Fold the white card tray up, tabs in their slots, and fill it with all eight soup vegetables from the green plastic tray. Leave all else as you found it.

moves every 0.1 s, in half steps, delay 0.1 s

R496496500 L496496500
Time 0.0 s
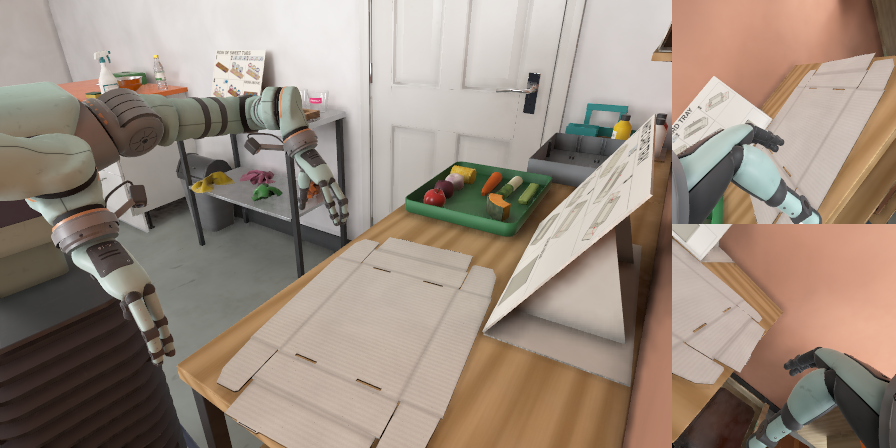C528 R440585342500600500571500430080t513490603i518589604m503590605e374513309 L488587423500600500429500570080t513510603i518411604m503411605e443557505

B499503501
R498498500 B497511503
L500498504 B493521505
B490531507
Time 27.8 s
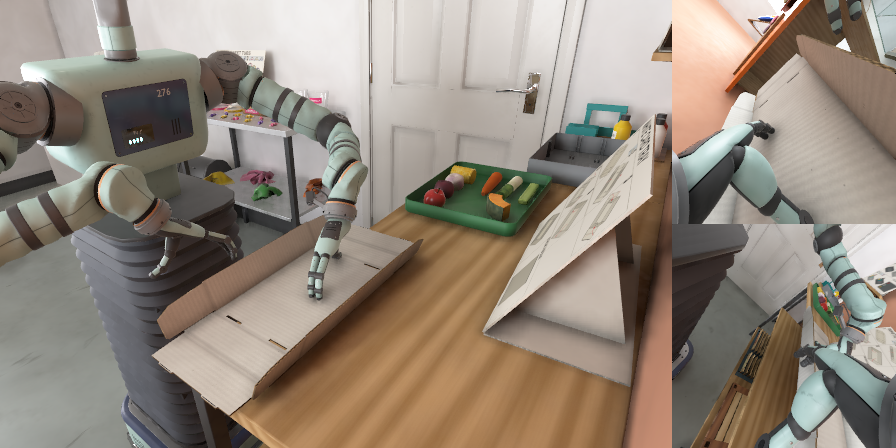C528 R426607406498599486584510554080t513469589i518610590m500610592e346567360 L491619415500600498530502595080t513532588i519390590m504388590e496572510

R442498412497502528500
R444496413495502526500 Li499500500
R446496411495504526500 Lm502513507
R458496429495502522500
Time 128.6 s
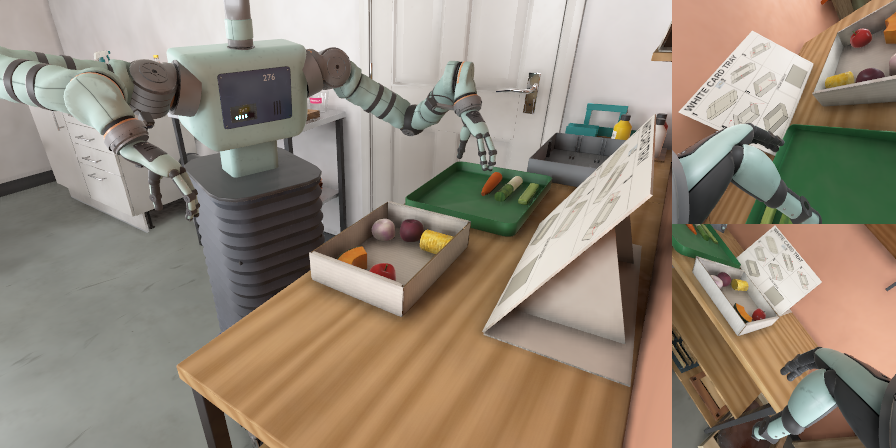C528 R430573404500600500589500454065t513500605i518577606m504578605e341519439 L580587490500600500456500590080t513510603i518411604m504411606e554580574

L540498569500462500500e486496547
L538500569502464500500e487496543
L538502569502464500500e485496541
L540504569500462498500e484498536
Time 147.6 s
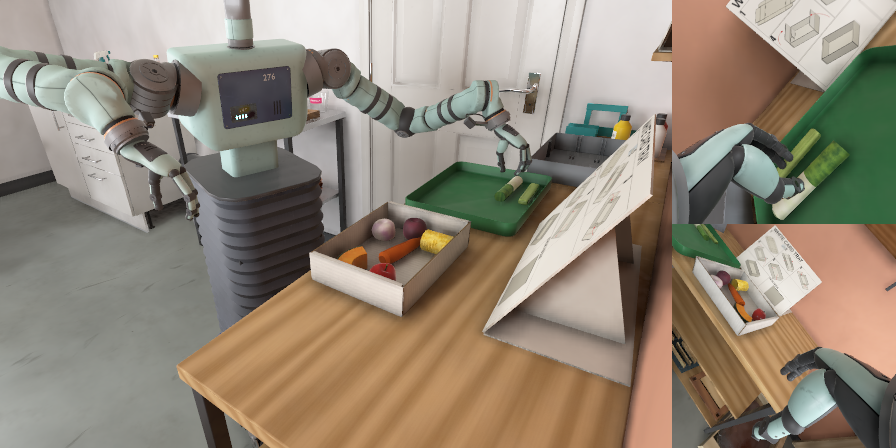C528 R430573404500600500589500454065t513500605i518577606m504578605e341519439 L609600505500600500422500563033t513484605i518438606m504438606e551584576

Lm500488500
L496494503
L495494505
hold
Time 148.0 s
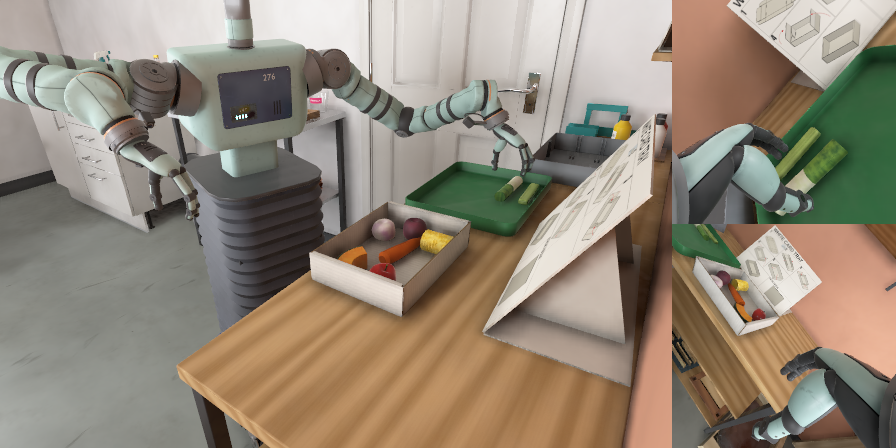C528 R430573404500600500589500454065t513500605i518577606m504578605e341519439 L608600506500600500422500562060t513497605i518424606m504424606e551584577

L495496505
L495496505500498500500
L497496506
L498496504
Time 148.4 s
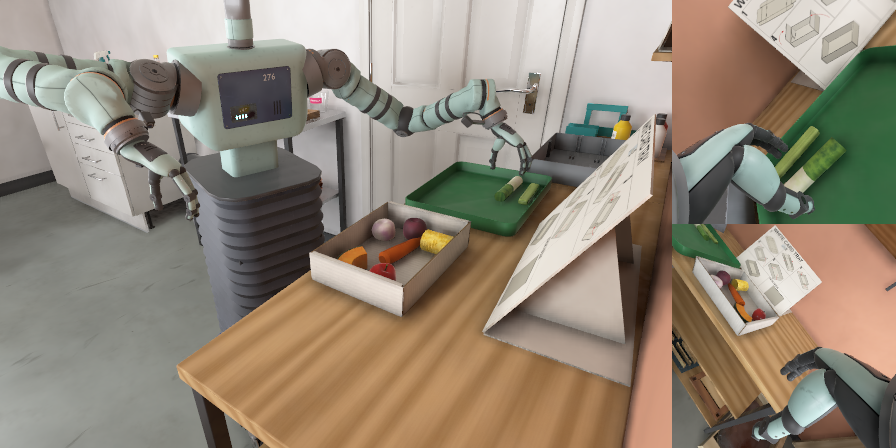C528 R430573404500600500589500454065t513500605i518577606m504578605e341519439 L607600507500600500421500562061t513498605i518424606m504424606e550584578

L498506502
L498538502e483524494
L498562502
L498554500
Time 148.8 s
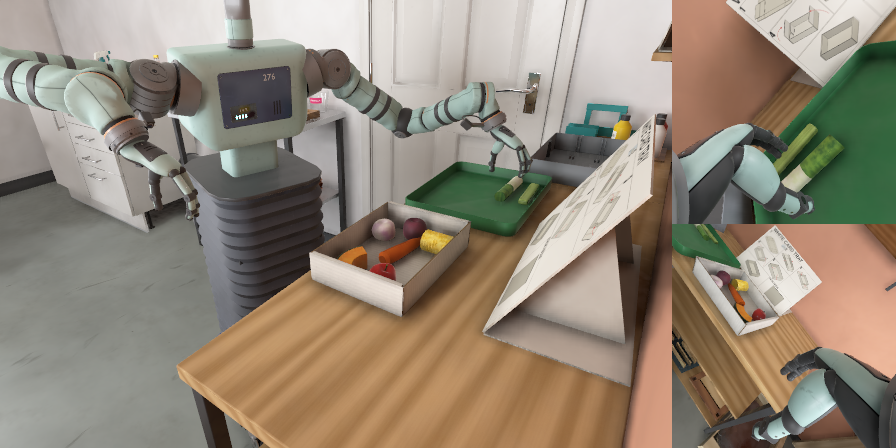C528 R430573404500600500589500454065t513500605i518577606m504578605e341519439 L607606507500600500421500561061t513498605i518424606m504424606e547588577

L498534500
L498518502
L500506502
hold
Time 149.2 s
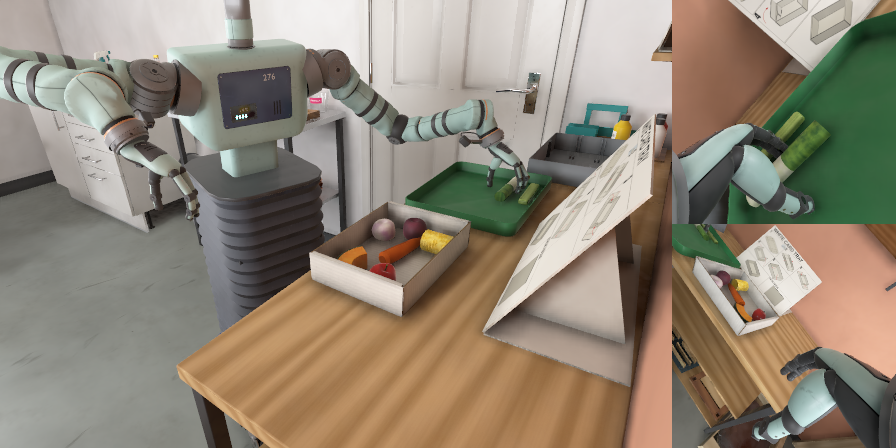C528 R430573404500600500589500454065t513500605i518577606m504578605e341519439 L607613507500600500421500561061t513498605i518424606m504424606e545590577

hold
Lt500497500i500501500m500503500
Lt500495500i500503500m500505500
hold
Lt500496500m500505500
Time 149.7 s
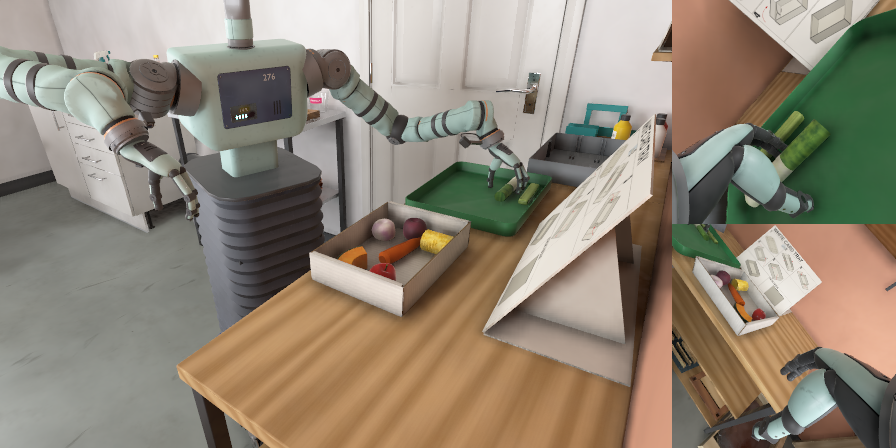C528 R430573404500600500589500454065t513500605i518577606m504578605e341519439 L607613507500600500421500561055t513495605i518425606m504427606e545590577

Lt500496500i500503500m500505500
Lt500496500m500505500
Lt500496500i500503500m500506500
Lt500496500i500503500m500506500
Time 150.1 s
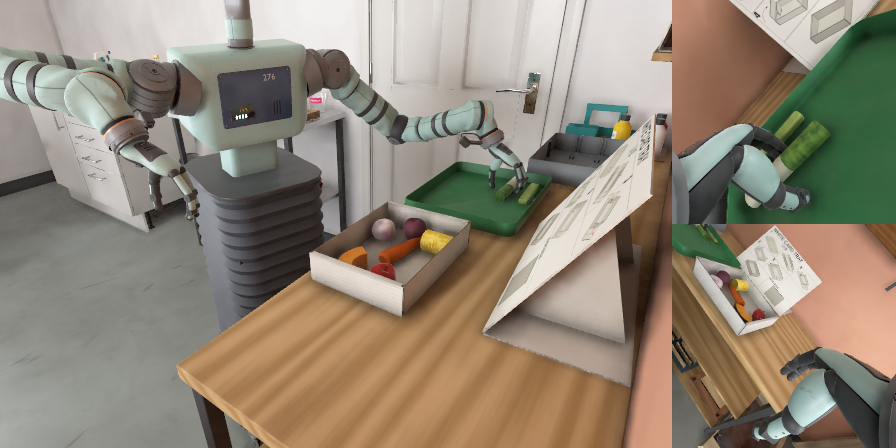C528 R430573404500600500589500454065t513500605i518577606m504578605e341519439 L607613507500600500421500561047t513490605i518428606m504433606e545590577

Lt500496500i500503500m500506500
Lt500496500i500503500m500500499
Lt500496500i500504500
Lt500496500i500505500
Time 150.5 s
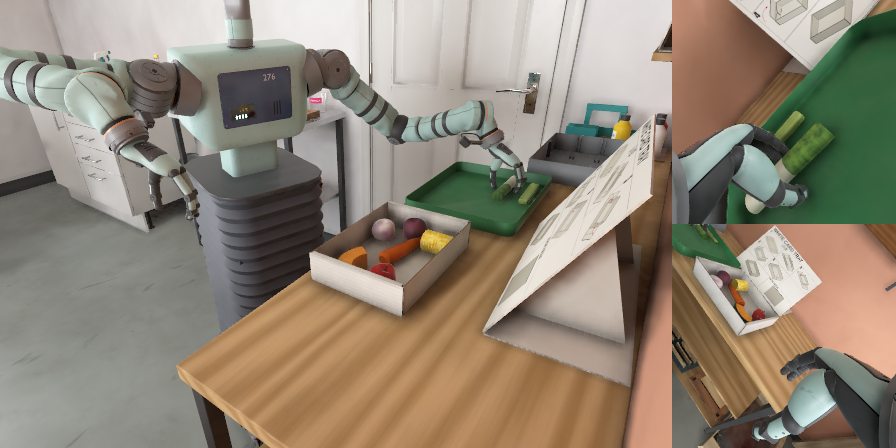C528 R430573404500600500589500454065t513500605i518577606m504578605e341519439 L607613507500600500421500561038t513486605i518432606m504437605e545590577

Lt500496500i500506499m500499500
Lt500496500i500506500
Lt500496500i500506500
Lt500496500i500505500
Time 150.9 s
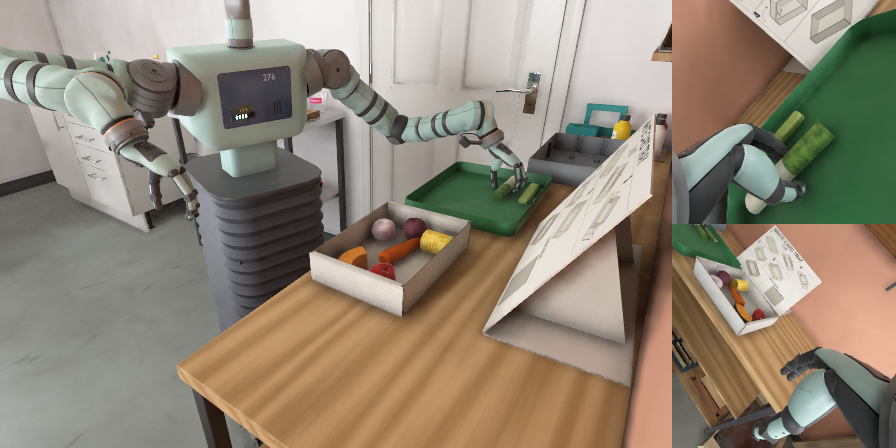C528 R430573404500600500589500454065t513500605i518577606m504578605e341519439 L607613507500600500421500561031t513481605i518439606m504435605e545590577

Lt500496500i500500499
Lt500496500i500498500
Lt500496500
Lt500496500i500499500
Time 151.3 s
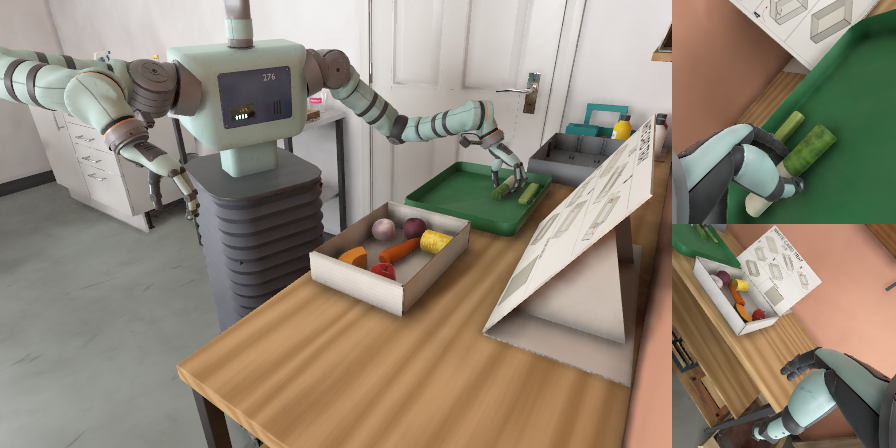C528 R430573404500600500589500454065t513500605i518577606m504578605e341519439 L607613507500600500421500561026t513477605i518440605m504435605e545590577

Lt499500500i500501500
Lt500496499i500505499m500502500
Lt500492498i500508499m500504500
Lt501490496i500508498m500504499
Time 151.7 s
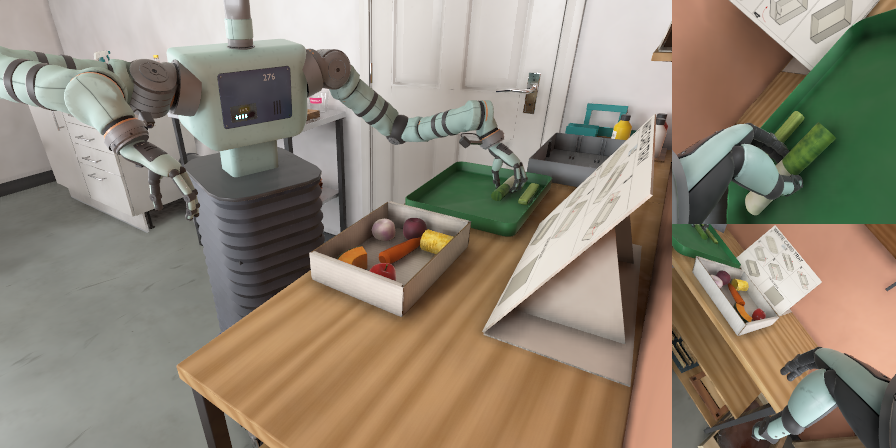C528 R430573404500600500589500454065t513500605i518577606m504578605e341519439 L607613507500600500421500561023t513475605i518441605m504436605e545590577

L498494502t501490497
L498482502i499508498m500502499
L498464502m500502500
L498442502
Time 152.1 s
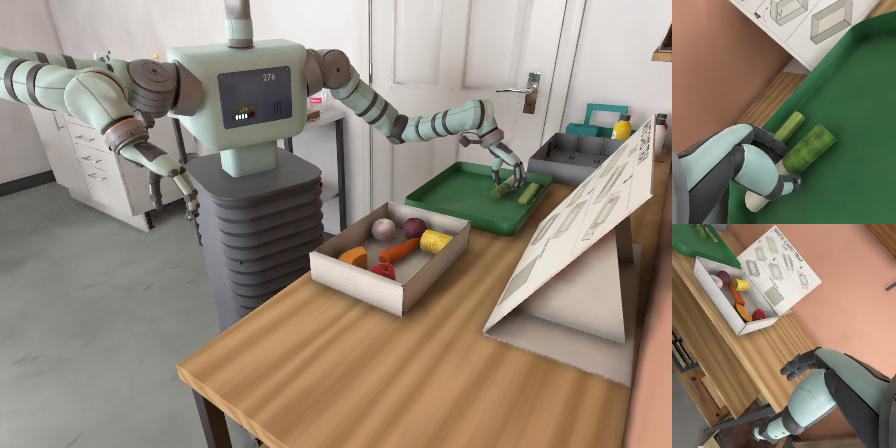C528 R430573404500600500589500454065t513500605i518577606m504578605e341519439 L607611507500600500421500561020t513473604i518441605m504439604e547588577

L498432502
L498454500
hold
hold
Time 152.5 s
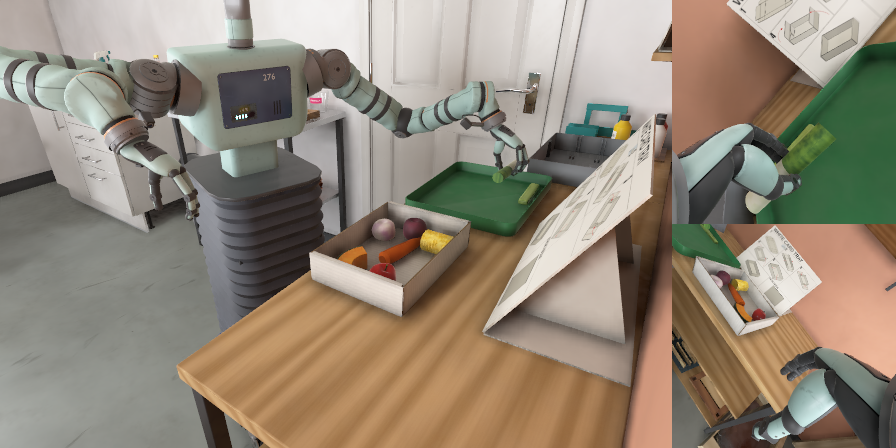C528 R430573404500600500589500454065t513500605i518577606m504578605e341519439 L607601507500600500421500561020t513473604i518441605m504439605e550584577

L500496502
hold
hold
L500496502
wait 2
L494494497500502500500
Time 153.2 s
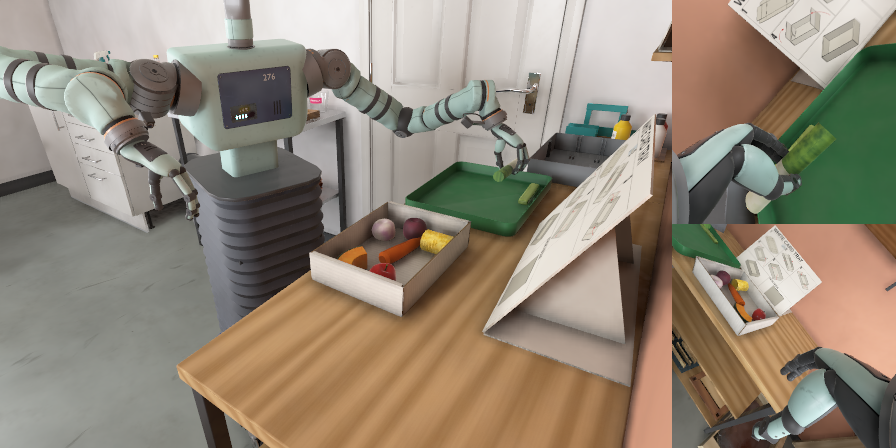C528 R430573404500600500589500454065t513500605i518577606m504578605e341519439 L607601507500600500421500561020t513473604i518441605m504439605e550584577

L473476475502506500500
L450458448506512503500e522486466
L437460434507514505500e524486454
L432470427505516505500
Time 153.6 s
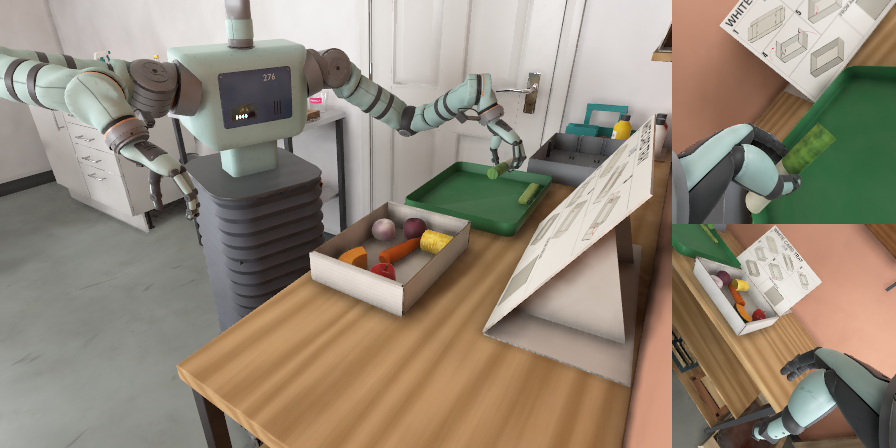C528 R430573404500600500589500454065t513500605i518577606m504578605e341519439 L598595497498600504426496567020t513473604i518441605m504439605e554582571

L432476427505516505500
L430480427505516505500
L430484427505516505500e512492433
L430486427505514505500e507494426
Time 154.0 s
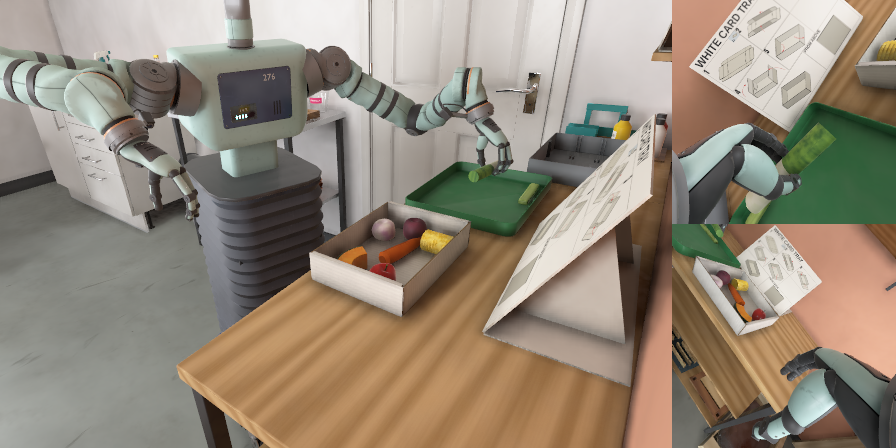C528 R430573404500600500589500454065t513500605i518577606m504578605e341518439 L583591481496600509435491575020t513473604i518441605m504439605e558579559

L430488425505514505500e505492426
L430488425505516505500e501492424
L430490427505516505500e495494421
L430492427505516505500e489492420
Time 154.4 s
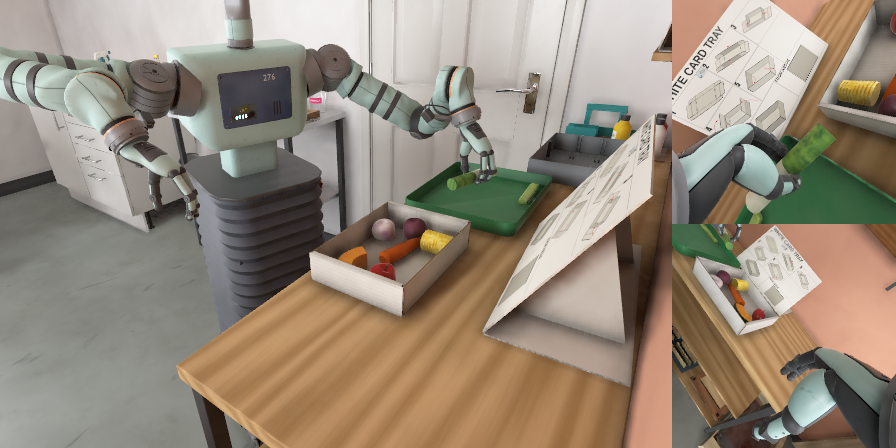C528 R430573404500600500589500454065t513500605i518577606m504578605e341519439 L568589464494599515444485581020t513473604i518441605m504439605e558577542

L432494427506514503500e483492419
L432496427506514503500e477492421
L430496427505516505500e471490420
L430496427503516504500e465490421
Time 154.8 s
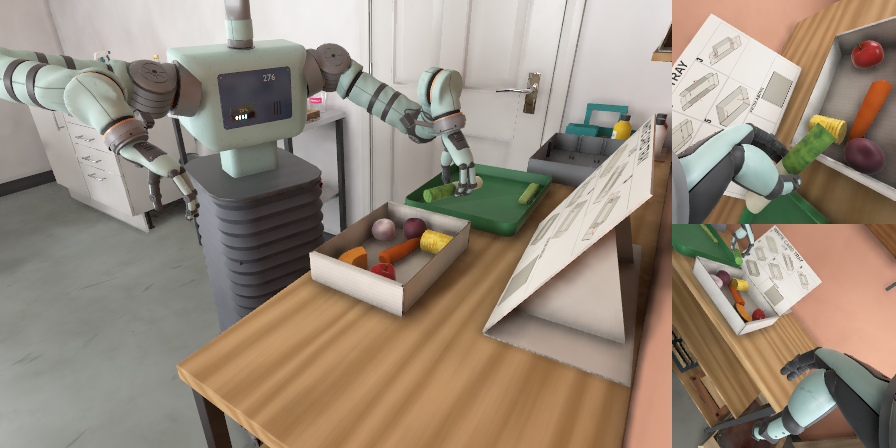C528 R430573404500600500589500454065t513500605i518577606m504578605e341518439 L553589447494598521454479586020t513473604i518441605m504439605e553574524

L430500427503514504500e461490423
L432502429505514505500e457486424
L432502429505516505500
L432504429503516504500
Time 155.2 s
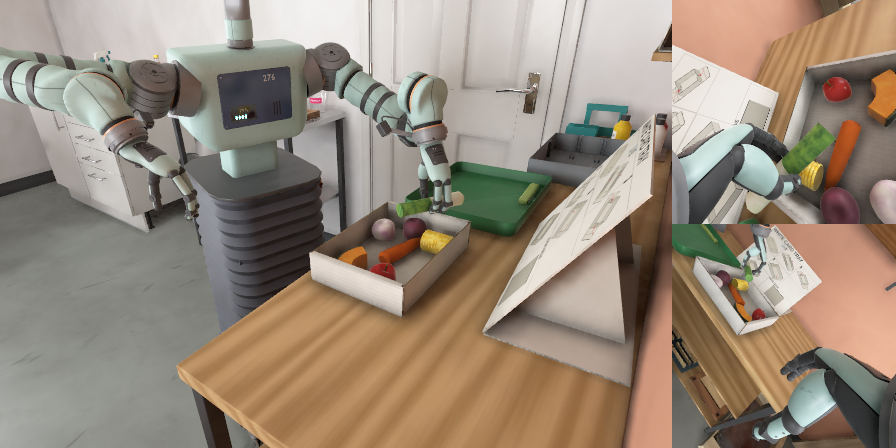C528 R430573404500600500589500454065t513500605i518577606m504578605e341518439 L538590431493596527465473590020t513473604i518441605m504439605e544571507

L434512430504514502500
L439520434504514502500
L462534461
L489546491
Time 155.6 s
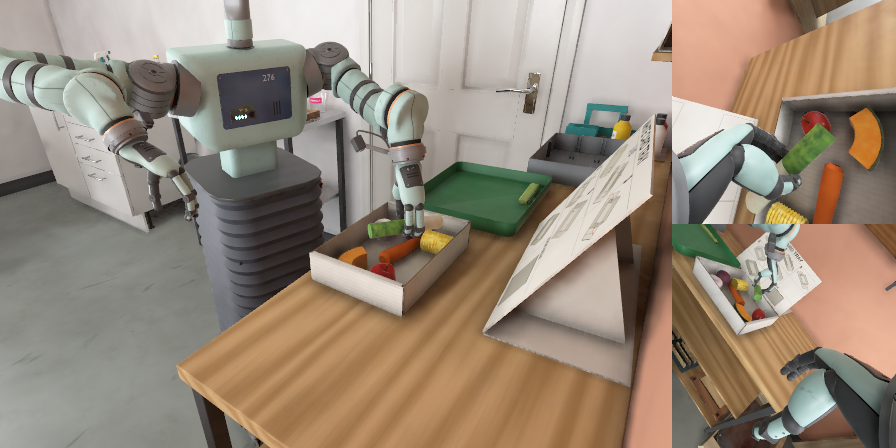C528 R430573403500600500589500454065t513500605i518577606m504578605e341518439 L525595417495595531474469591020t513473604i518441605m504439605e533567495

L504552502498500502500
L506552503
L504548502
L502540502
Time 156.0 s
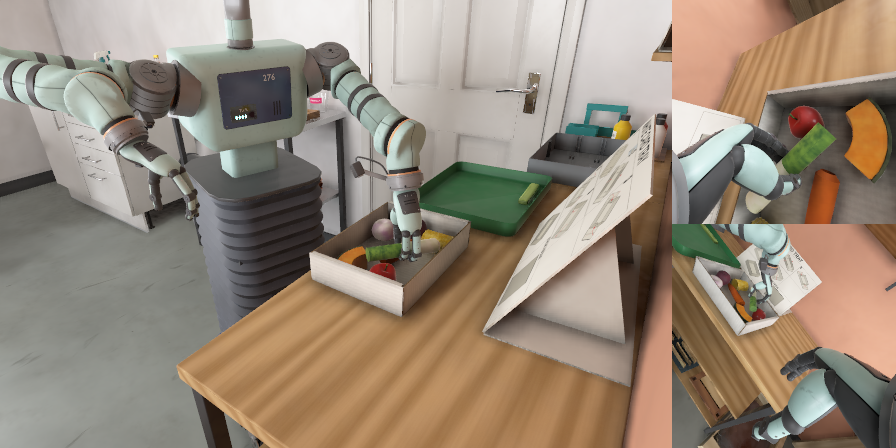C528 R430573404500600500589500454065t513500605i518577606m504578605e341518439 L526607417494595530475469592020t513473604i518441605m504439605e532572497

L502530502
L500518504t501494498i500506499
L500508504t500498500i500502500m500501500
Lt500501500i500499500m500499500
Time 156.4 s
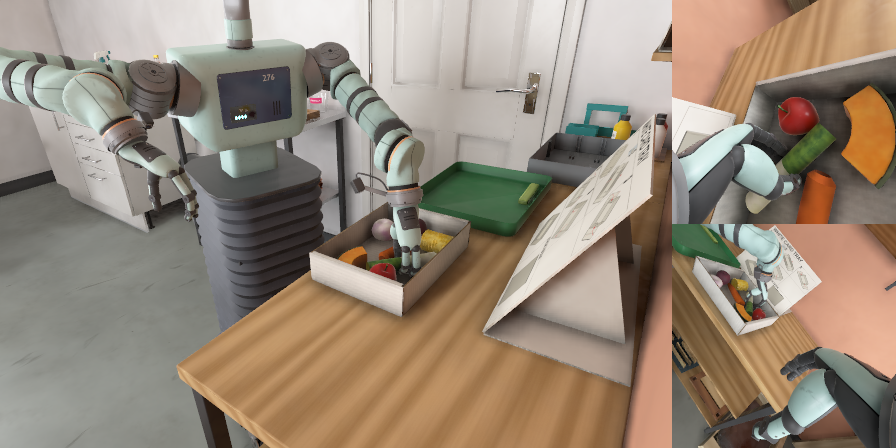C528 R430573404500600500589500454065t513500605i518577606m504578605e341518439 L526612417494595530474469592021t513474604i518441605m504439605e531574498

Lt500501500i500499500m500498500
Lt500502500i500498500m500497500
Lt500502500i500498500m500497500
Lt500507500i500495500m500495500
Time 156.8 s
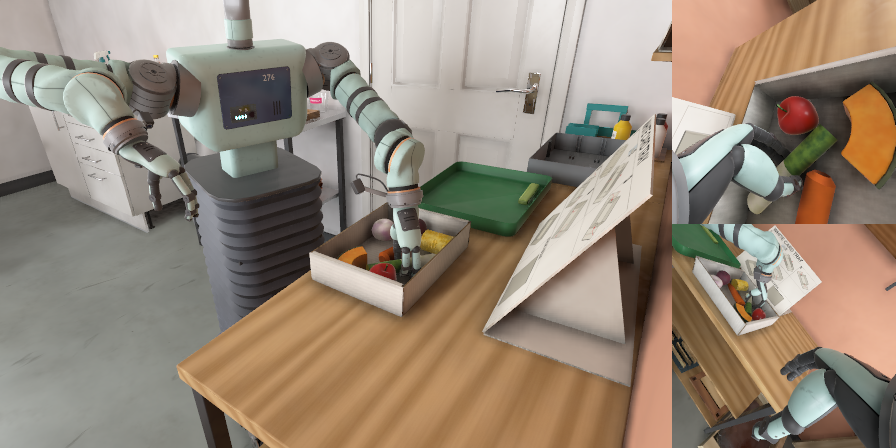C528 R430573404500600500589500454065t513500605i518577606m504578605e341518439 L526612417494595530474469592026t512476604i518439605m504436605e531574498

Lt500508500i500497500m500497500
L502496504t500508500m500499500
Lm500502500
hold
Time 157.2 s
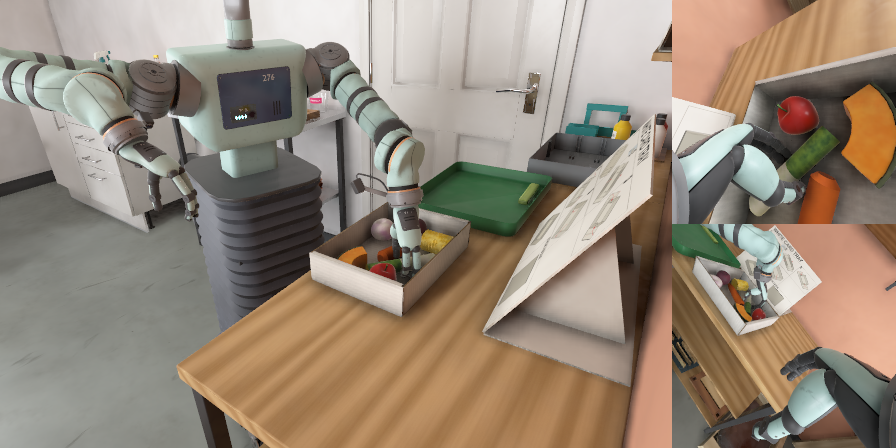C528 R430573404500600500589500454065t513500605i518577606m504578605e341518439 L526612417494595530474469592036t512484604i518436605m504434605e531574498

hold
hold
hold
hold
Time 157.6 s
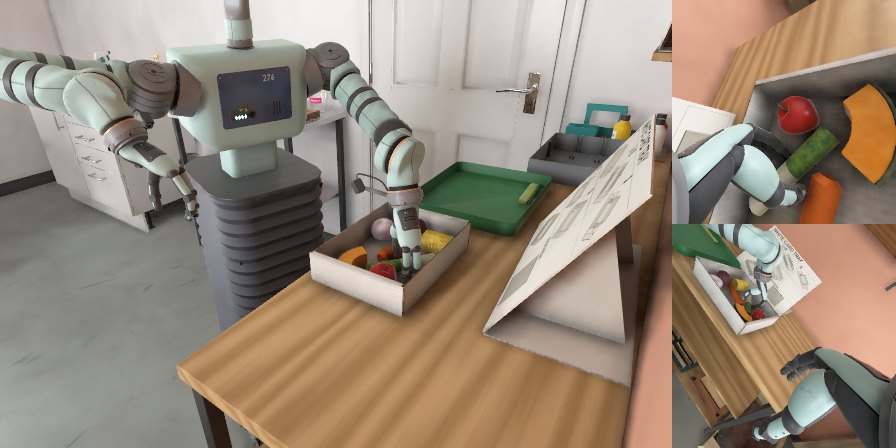C528 R430573404500600500589500454065t513500605i518577606m504578605e341518439 L526612417494595530474469592037t512485604i518436605m504436605e531574498

hold
hold
hold
hold
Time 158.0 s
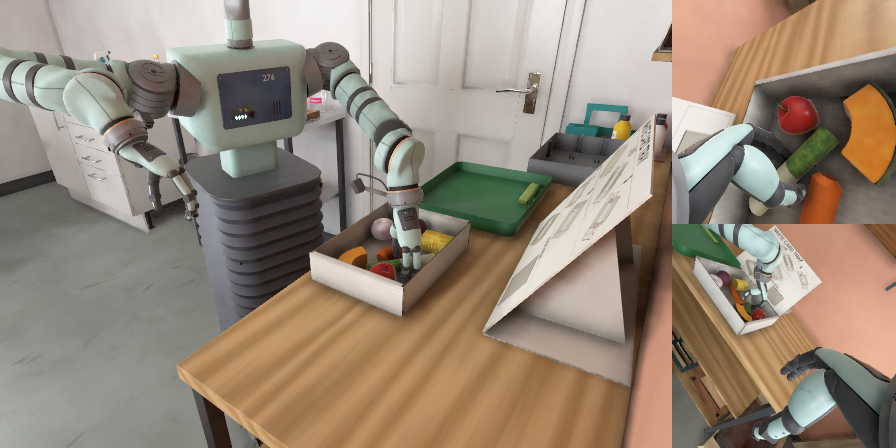C528 R430573404500600500589500454065t513500605i518577606m504578605e341518439 L526612417494595530474469592037t512485604i518436605m504436605e531574498

hold
hold
hold
hold
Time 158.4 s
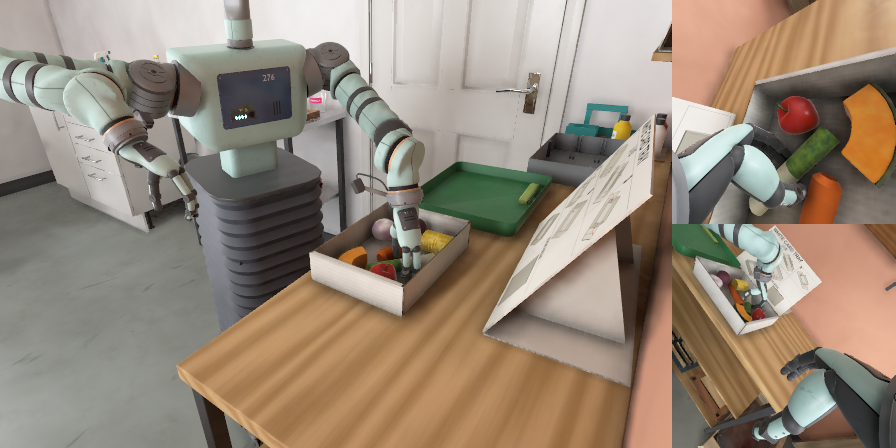C528 R430573404500600500589500454065t513500605i518577606m504578605e341518439 L526612417494595530474469592037t512485604i518436605m504436605e531574498

L502476504
L502452504
L500426504
L505410507t501503500i500497500m500497500
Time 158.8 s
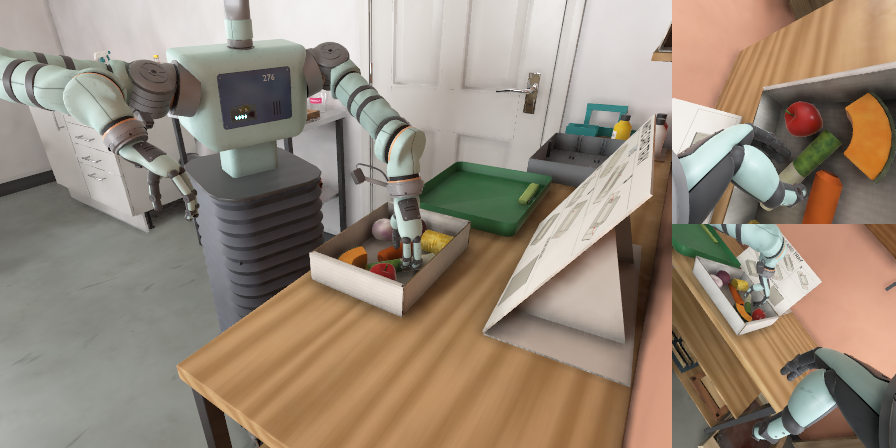C528 R430573404500600500589500454065t513500605i518577606m504578605e341518439 L526603417494595530474470592037t512485604i518436605m504436605e533571497

L528426532498494498500t501509500i500492500m500492500
L556450557496486498500t500514500i500487500m500487500
L570470571494484497500t500517500i500484500m500484500
L574480573494484497500t500515499i500486499m500483500
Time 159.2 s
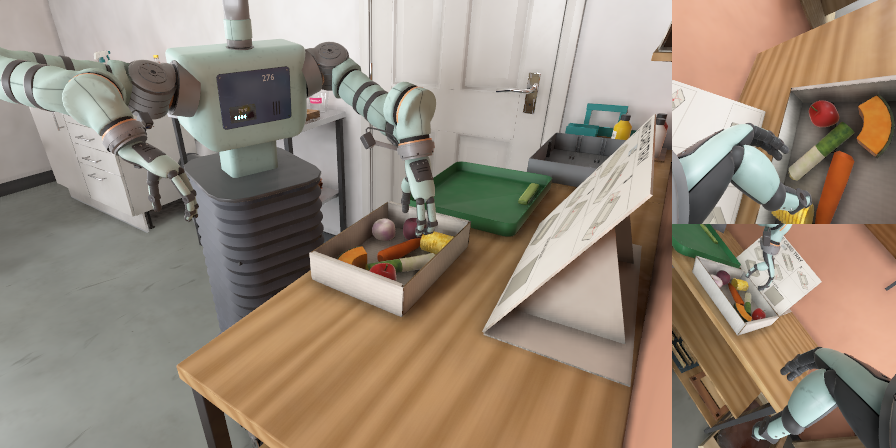C528 R430573404500600500589500454065t513500605i518577606m504578605e341518439 L536591427494596526467473590063t512498605i518423606m504423605e542570504

L574484573494484497500t500511499i500491499
L574488573495484495500i500494499
L574490573495484495500e536512567
L574490573494484497500e532512568
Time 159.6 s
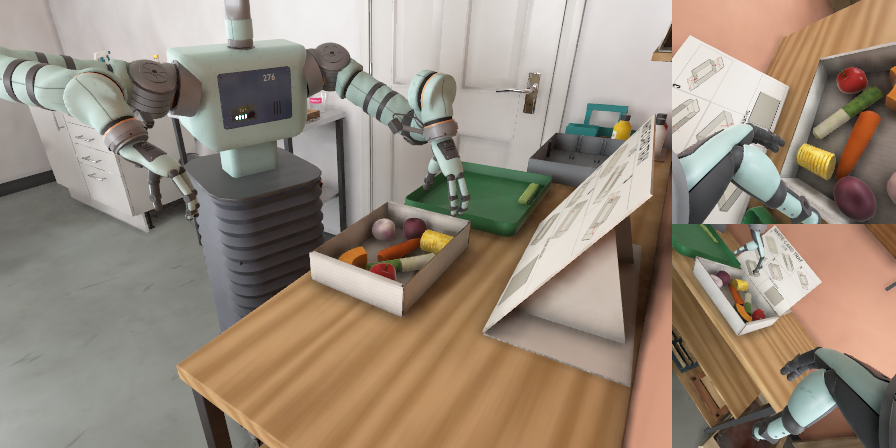C528 R430573404500600500589500454065t513500605i518577606m504578605e341518439 L552589442494598520455479587080t512509604i518412604m503411605e552573520

L574492573494484497500e530508568
L574494573497484496500e526506570
L574494573495484495500e520504569
L572494573495486495500e516502568
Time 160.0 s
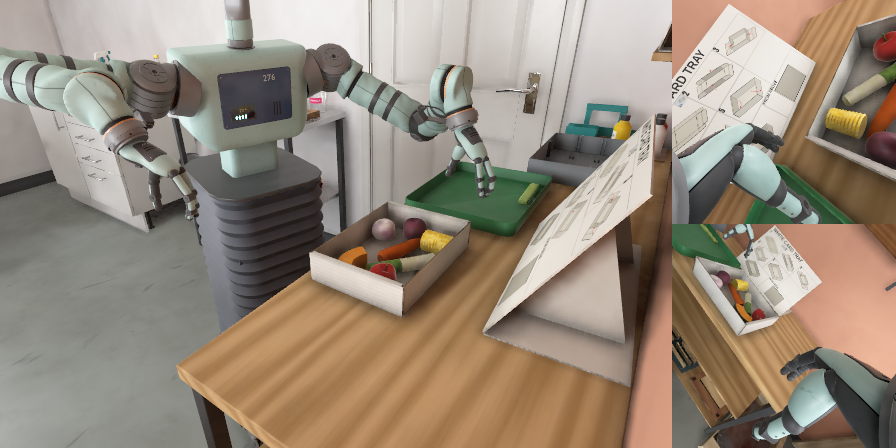C528 R430573404500600500589500454065t513500605i518577606m504578605e341518439 L569587458494599515444485582080t512509604i518412605m503411605e558575536

L572494573495486495500e512502566
L572494573495484495500e508502563
L572496571495484495500e505502561
L572498571494484497500e503502559
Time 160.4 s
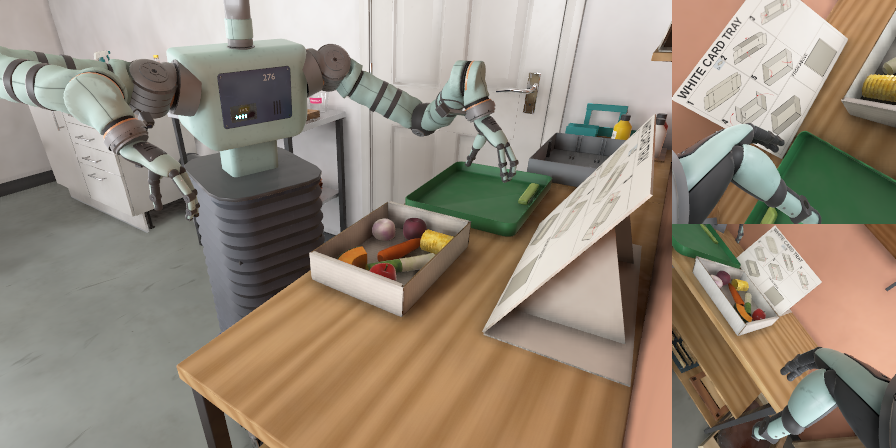C528 R430573404500600500589500454065t513500605i518577606m504578605e341518439 L585587473496599509435490575080t512509604i518412605m503411605e560576551

L572498571494484497500e500502554
L570498571495484495500e496502550
L570498571495484495500e494502548
L572500573495484495500e495502544
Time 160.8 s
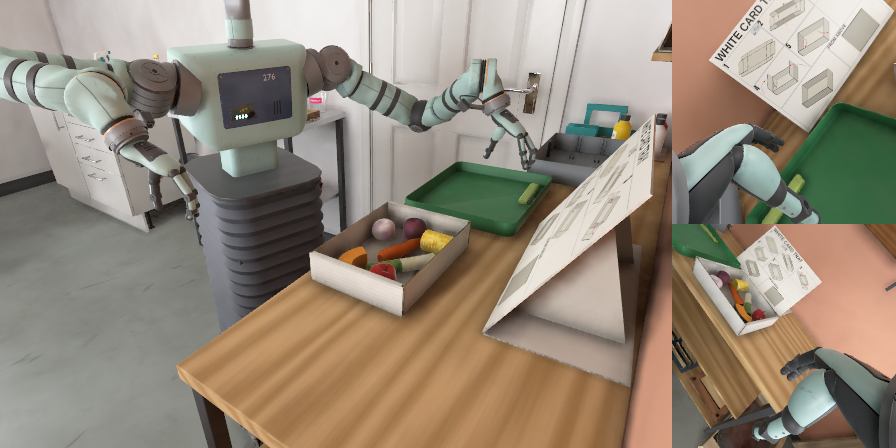C528 R430573404500600500589500454065t513500605i518577606m504578605e341518439 L601587489497600504426495567080t512509604i518412605m503411605e559576563

L570504573495484495500e493502537
L565506566495486495500e492502531
L540502539497492496500e496502516
L512498514
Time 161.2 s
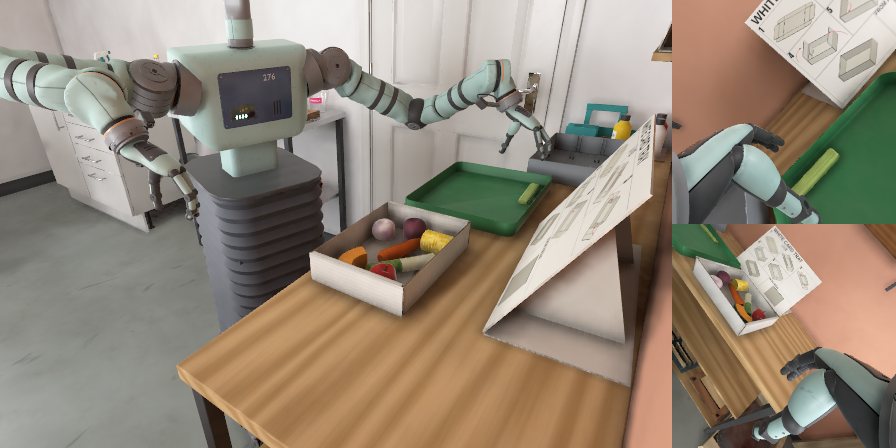C528 R430573404500600500589500454065t513500605i518577606m504578605e341519439 L614588502500600499420500560080t512509604i518412605m503411605e558576570

hold
L496496500
L496504500
L496542502500496500500
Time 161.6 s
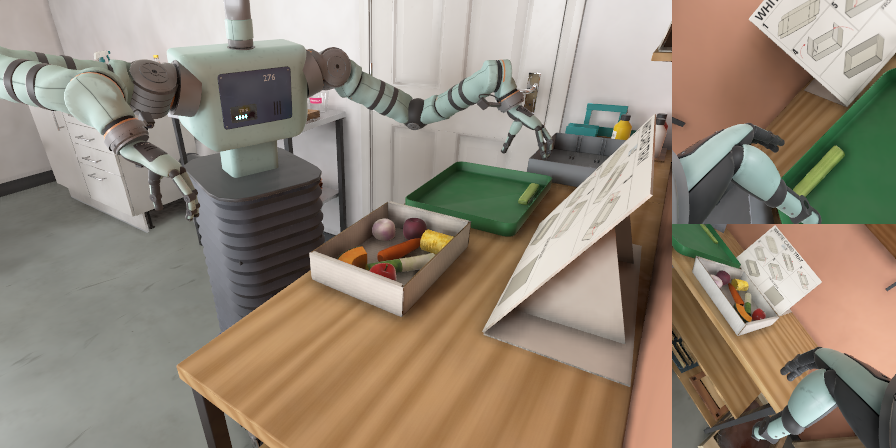C528 R430573404500600500589500454065t513500605i518577606m504578605e341519439 L614589502500600500420500560080t512509604i518412605m503411605e557577570

L496582503
L496592502500498500500
L498582502
L498558502
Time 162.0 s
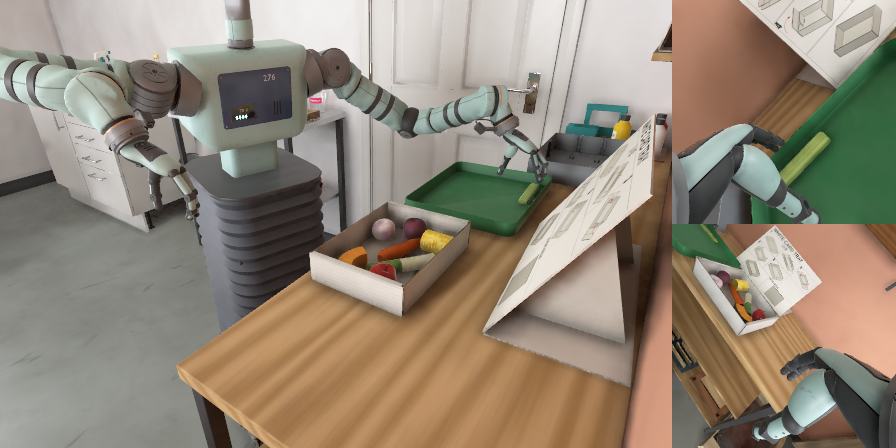C528 R430573404500600500589500454065t513500605i518577606m504578605e341519439 L614607502500600500419500558080t512509604i518412605m503411605e552585571

L498536502
L498516502
L496506502
L485500510
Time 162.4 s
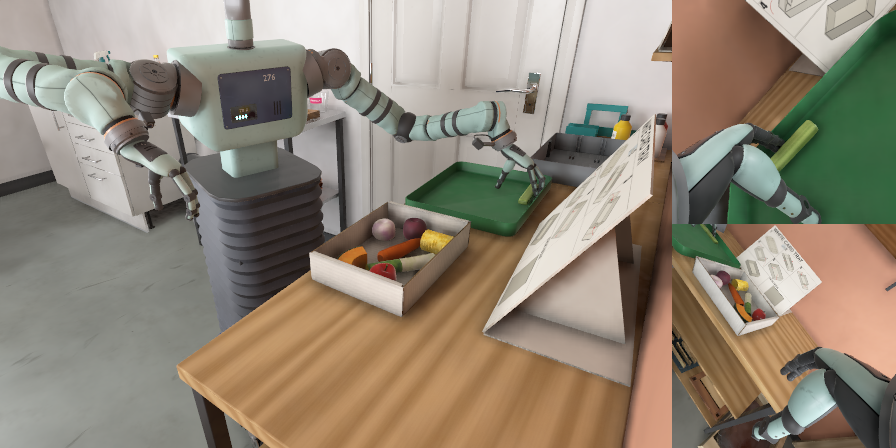C528 R430573404500600500589500454065t513500605i518577606m504578605e341519439 L614613502500600500419500558080t512509604i518411604m503411605e550587571

L474498519
L469496522
L471496523
L491498509
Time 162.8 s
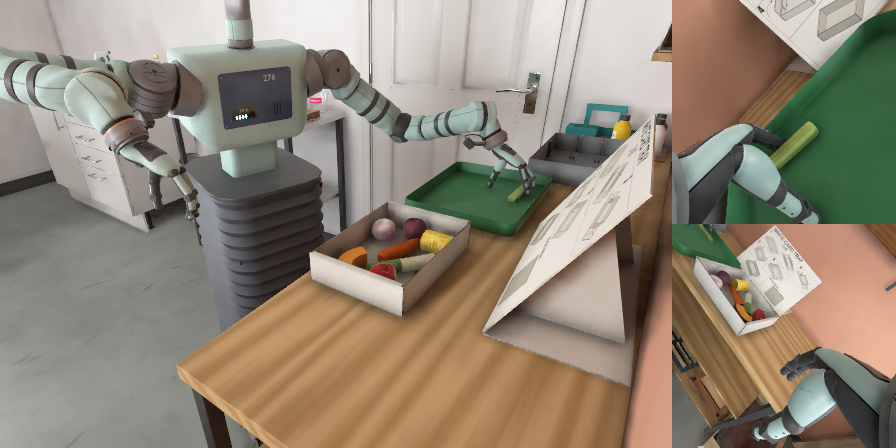C528 R430573404500600500589500454065t513500605i518577606m504578605e341519439 L608613506500600500419500558080t512509604i518411604m503411605e547588578

L511498491t500499500i500502501m500503500
L520498484t500494501i500507501m500509500
L520496484t500489501i500512501m500512500
L518496488t500486500i500510500m500512500
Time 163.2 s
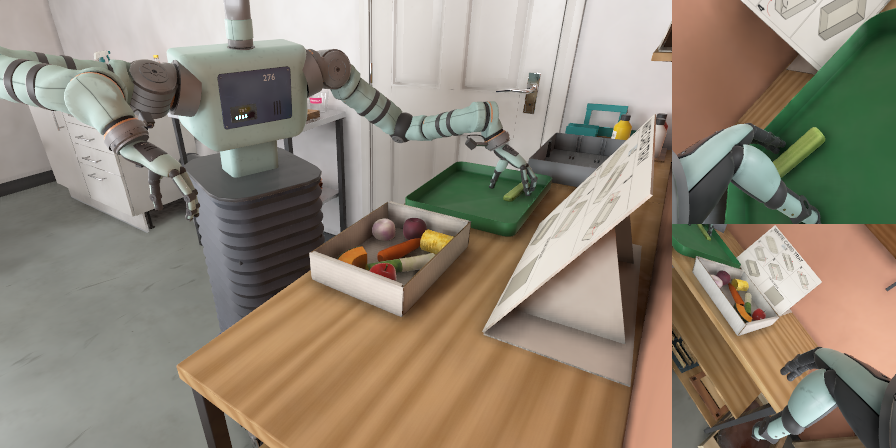C528 R430573404500600500589500454065t513500605i518577606m504578605e341519439 L611613503500600500419500558072t513504605i518419607m504419605e549587574

L515496490t500488500i500506499m500512500
L509496495t500489500i500507499m500512500
Lt500494500i500510499m500507500
Lt500495500i500510500m500505500
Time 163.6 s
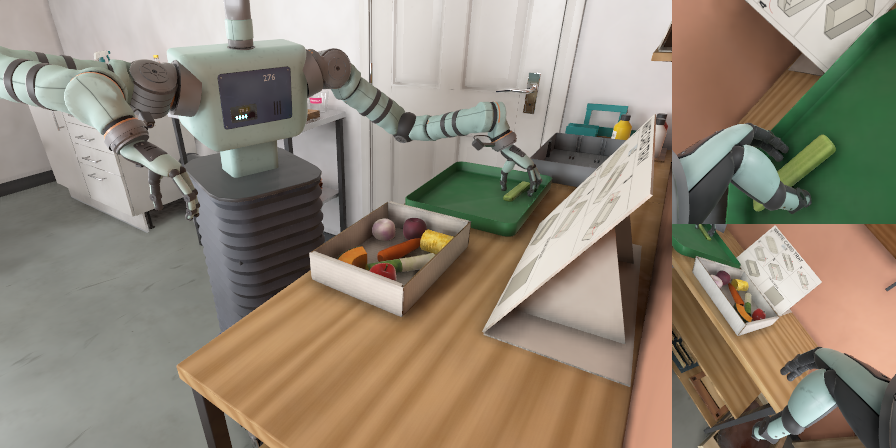C528 R430573404500600500589500454065t513500605i518577606m504578605e341519439 L614613502500600500419500558045t513490605i518430605m504433605e550587572

Lt500496500i500505500m500505500
Lt500496500i500505500m500505500
Lt500496500i500505500m500505500
Lt500496500i500505500m500505500
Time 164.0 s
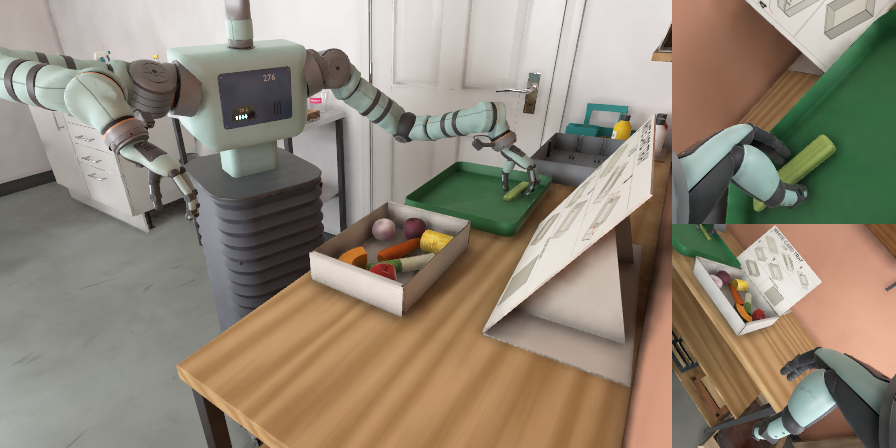C528 R430573404500600500589500454065t513500605i518577606m504578605e341519439 L614613502500600500419500558035t513486605i518438605m504438605e550587572

Lt500496500i500505500m500505500
Lt500495500i500505500m500505500
Lt500495500i500505500m500505500
Lt500495500i500505500m500505500
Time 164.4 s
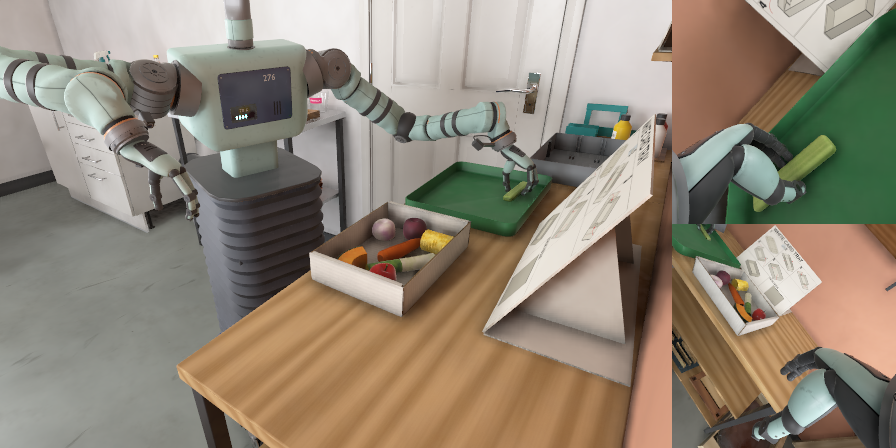C528 R430573404500600500589500454065t513500605i518577606m504578605e341519439 L614613502500600500419500558024t513481605i518444605m504444605e550587572

Lt500499500i500505500m500501500
Li500506500
Lt500496499i500502499m500502499
Lt501491498i500503498m500503499
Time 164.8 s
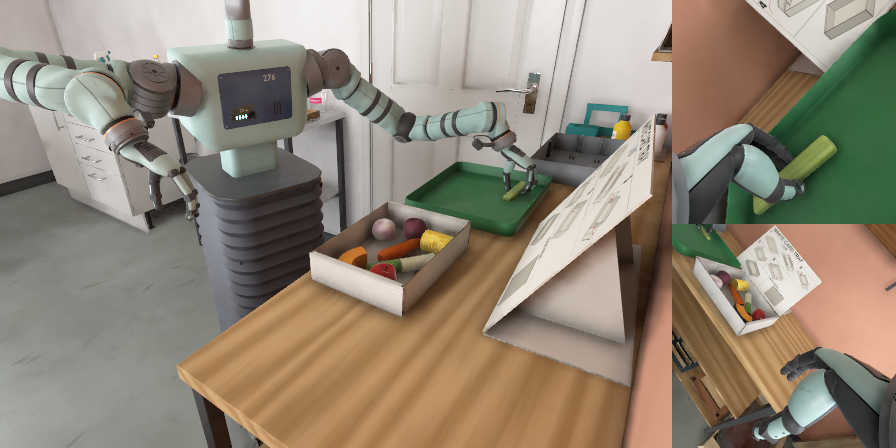C528 R430573404500600500589500454065t513500605i518577606m504578605e341519439 L614613502500600500419500558022t513481605i518448606m504445605e550587572

Lt501486497i500505498m500504499
Li500506498m500504499
L500494502i499507498m500505498
L500484502
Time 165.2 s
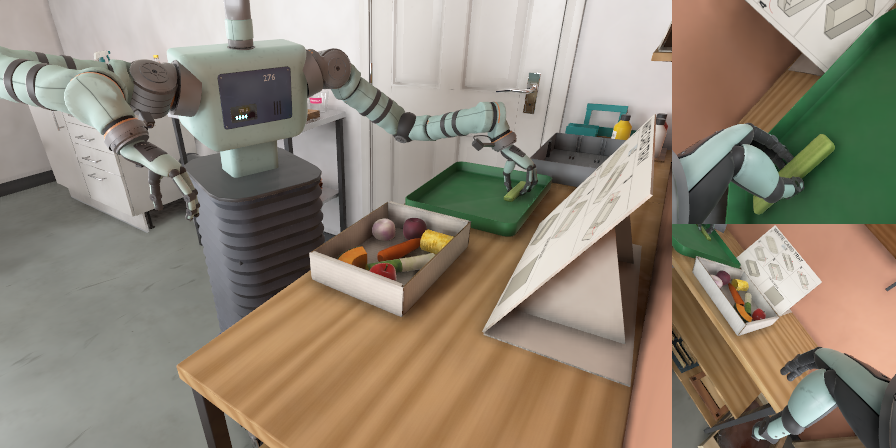C528 R430573404500600500589500454065t513500605i518577606m504578605e341519439 L614613502500600500419500558019t513478604i518447605m504445605e550587572

L498468502e505494493
L498444502
L498430500
L500450500
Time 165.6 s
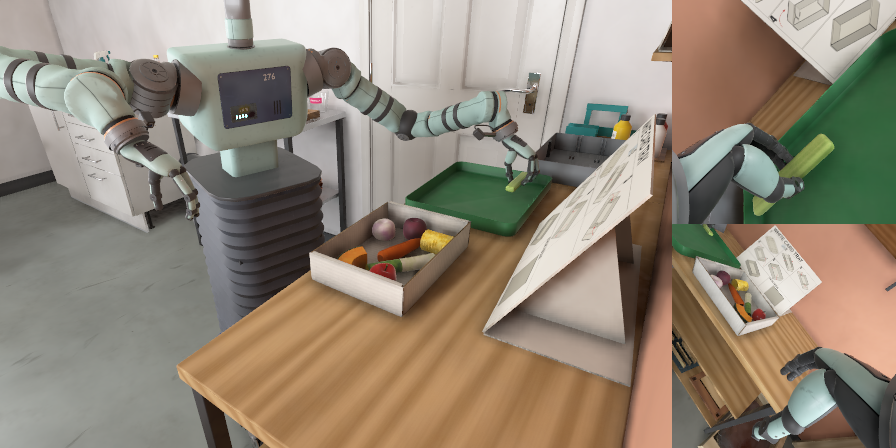C528 R430573404500600500589500454065t513500605i518577606m504578605e341518439 L614603502500600500419500558019t513478605i517447605m503446605e553583571

L500480502
hold
hold
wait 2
L498496500
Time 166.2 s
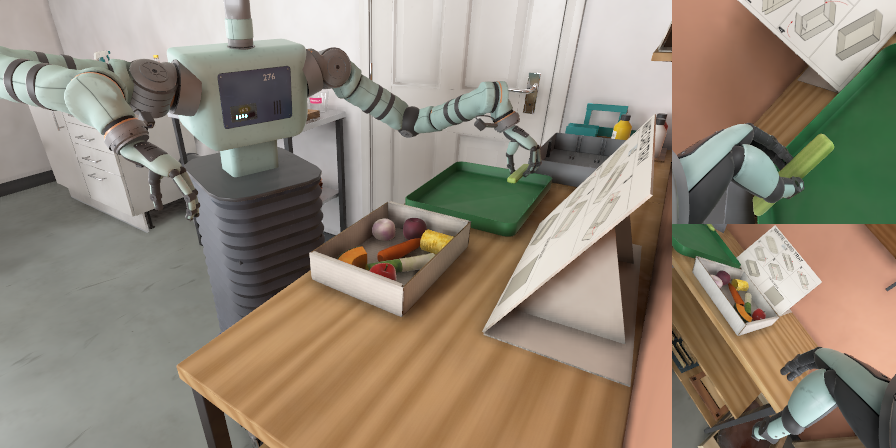C528 R430573404500600500589500454065t513500605i518577606m504578605e341518439 L614601502500600500419500558019t513478605i517447605m503446605e553582571

L496496500
hold
hold
hold
L469476474500516500500
